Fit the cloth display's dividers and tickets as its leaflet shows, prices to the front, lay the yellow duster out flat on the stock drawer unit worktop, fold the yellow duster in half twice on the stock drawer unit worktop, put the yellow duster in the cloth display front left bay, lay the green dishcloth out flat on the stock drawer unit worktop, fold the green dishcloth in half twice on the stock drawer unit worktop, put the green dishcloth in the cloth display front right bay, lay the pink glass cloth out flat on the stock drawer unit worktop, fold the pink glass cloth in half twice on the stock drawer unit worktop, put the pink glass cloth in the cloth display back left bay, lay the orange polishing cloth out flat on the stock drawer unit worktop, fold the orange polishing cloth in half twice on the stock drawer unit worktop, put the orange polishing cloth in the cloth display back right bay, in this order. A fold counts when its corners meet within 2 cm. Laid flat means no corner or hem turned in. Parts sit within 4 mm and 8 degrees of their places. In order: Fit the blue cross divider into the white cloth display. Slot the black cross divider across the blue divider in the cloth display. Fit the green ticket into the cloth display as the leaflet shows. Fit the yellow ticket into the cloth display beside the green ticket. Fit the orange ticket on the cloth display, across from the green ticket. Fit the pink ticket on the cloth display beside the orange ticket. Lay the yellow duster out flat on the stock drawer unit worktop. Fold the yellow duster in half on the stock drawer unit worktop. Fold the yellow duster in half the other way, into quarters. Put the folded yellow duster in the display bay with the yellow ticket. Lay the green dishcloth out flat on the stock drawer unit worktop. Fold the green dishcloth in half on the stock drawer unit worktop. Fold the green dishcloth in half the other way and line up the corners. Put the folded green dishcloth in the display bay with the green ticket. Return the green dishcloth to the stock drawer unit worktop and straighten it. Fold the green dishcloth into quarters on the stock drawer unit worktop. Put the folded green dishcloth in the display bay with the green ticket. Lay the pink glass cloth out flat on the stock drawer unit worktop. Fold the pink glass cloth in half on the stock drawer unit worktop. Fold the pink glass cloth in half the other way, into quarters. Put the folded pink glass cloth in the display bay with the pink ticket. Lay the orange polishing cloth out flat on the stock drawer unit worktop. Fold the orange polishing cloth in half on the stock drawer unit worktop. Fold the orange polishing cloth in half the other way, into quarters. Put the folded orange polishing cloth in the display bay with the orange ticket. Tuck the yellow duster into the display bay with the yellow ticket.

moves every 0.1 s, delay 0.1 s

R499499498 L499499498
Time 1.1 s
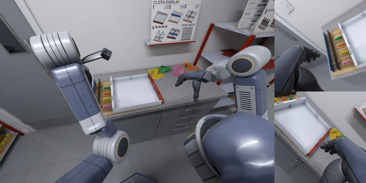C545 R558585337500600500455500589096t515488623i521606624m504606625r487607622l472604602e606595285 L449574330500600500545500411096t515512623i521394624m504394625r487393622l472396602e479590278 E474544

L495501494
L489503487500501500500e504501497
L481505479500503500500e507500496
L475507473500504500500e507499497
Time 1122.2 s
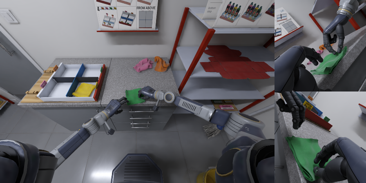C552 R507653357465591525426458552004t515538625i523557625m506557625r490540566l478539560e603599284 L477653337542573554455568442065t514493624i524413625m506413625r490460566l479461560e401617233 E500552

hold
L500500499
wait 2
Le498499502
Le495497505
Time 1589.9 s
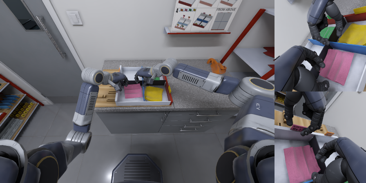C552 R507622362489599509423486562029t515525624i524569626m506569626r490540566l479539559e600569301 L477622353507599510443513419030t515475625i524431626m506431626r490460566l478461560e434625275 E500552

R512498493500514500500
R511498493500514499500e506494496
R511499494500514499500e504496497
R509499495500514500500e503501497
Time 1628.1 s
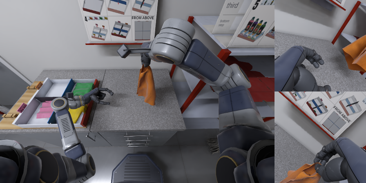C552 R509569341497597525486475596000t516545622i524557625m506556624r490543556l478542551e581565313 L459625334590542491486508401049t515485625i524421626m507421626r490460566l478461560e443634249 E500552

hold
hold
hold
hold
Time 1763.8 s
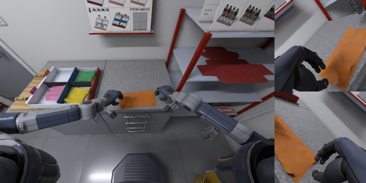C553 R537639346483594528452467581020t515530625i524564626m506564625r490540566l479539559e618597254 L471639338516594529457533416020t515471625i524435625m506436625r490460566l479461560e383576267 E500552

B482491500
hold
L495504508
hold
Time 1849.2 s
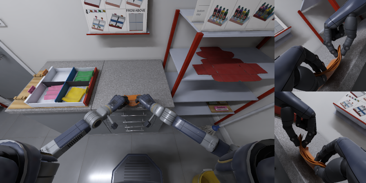C552 R503646340465585540445447564002t515540623i523557625m506557624r490543556l478542551e600616259 L482646339536582545449558436002t515462624i524445625m507445625r489457556l478458551e397614242 E500552

R501483503496502496500 L501483504495499504500
R501478504495502496500 L500479505494499505500
R501476505494502495500 L500477505493499506500
R500477505494502495500e504481532 L500476505493499506500
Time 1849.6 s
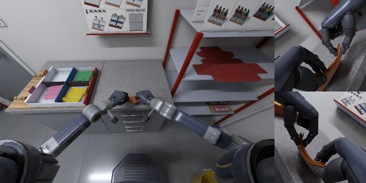C552 R503638342472590534443456570002t515540623i523557625m506557624r490543556l478542551e602610270 L482638341530588538447548430002t515462624i524445625m507445625r489457556l478458551e400616247 E500552

R500477504495502496500e502481530 L500476505494498506500
R500477504495503496500e500480528 L499477504494497505500
R501477504495503495500e498479528 L499477504493497505500
R501477503495502495500 L499476504493498506500
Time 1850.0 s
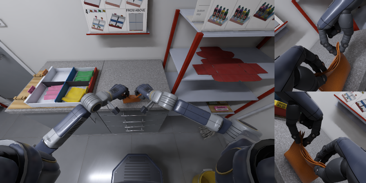C552 R503628343478594528443465575002t515540623i523557625m506557624r490543556l478542551e601602282 L482628343522593529446537424002t515462624i524445625m507445625r489457556l478458551e401615258 E500552

R501477503495502496500 L500476503494498506500
R501476502495502496500 L500477502494498505500
R501477497495502496500 L500477498495498504500
R500478493495502496500 L499477493496498504500
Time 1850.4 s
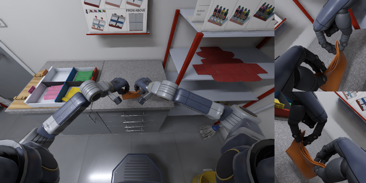C552 R502619343484597521444474578002t515540623i523557625m506557624r490543556l478542551e600594291 L482619343515597521446526420002t515462624i524445625m507445625r489457556l478458551e400608272 E500552

R501479491496502496500 L499478491496498504500
R501479491496502497500e496480515 L499479491496498503500
R501479490496502497500 L500479490496498503500
R501480489496502497500 L500480489496498503500
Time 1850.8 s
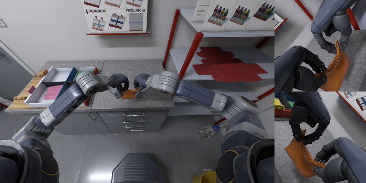C552 R502610340489598515445481581002t516540623i523557625m506557624r490543556l478542551e598586298 L482609340511598516447519417002t515462624i524445625m507445625r489457556l478458551e400602281 E500552

R501482487496501497500 L500482487496499503500
R501484486497501497500 L500484485496499503500
R501487488498501498500 L499487487
R501491491498501498500 L499491491498499502500
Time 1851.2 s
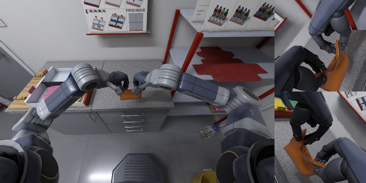C552 R502603335493599511446486583002t516540623i523557625m506557624r490543556l478542551e596581301 L482603335508599511448513416002t515462624i524445625m507445625r489457556l478458551e400597286 E500552

R501496494 L499495495
hold
R502500499
hold
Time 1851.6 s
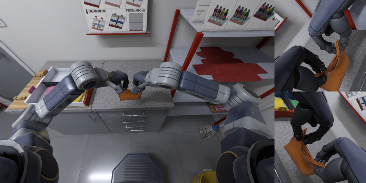C552 R502602333494599510446488583002t516540623i523557625m506557624r490543556l478542551e595579303 L482601333507599510449512415002t515462624i524445625m507445625r489457556l478458551e400595288 E500552

L499500498
hold
hold
hold
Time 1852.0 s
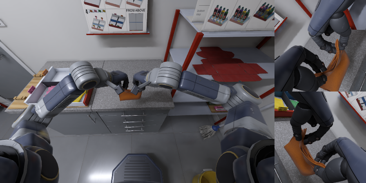C552 R502602333494599510446488583002t516540623i523557625m506556624r490543556l478542551e595579303 L482601333507599510449512415002t516462624i524445625m507445625r489457556l478458551e400595288 E500552

hold
hold
hold
hold
hold
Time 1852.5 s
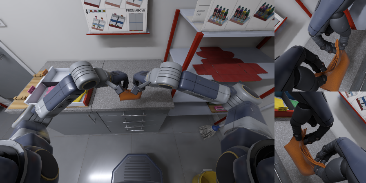C552 R502602333494599510446488583002t516540623i523557625m506556624r490543556l478542551e595579303 L482601333507599510449512415002t516462624i524445625m507445625r489457556l478458551e400595288 E500552

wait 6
B501504500
B503511500
R500500500 B504519500
B505525500
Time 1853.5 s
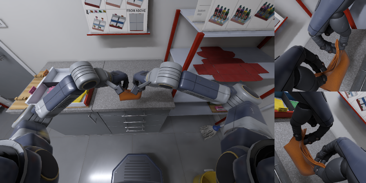C552 R502602333493599510446488583002t516540623i523557625m506556624r490543556l478542551e594579303 L481601333506599510449512415002t516462624i524445625m507445625r489457556l478458551e400595288 E500552

B507531500
B508537501
B509543501
B511548500
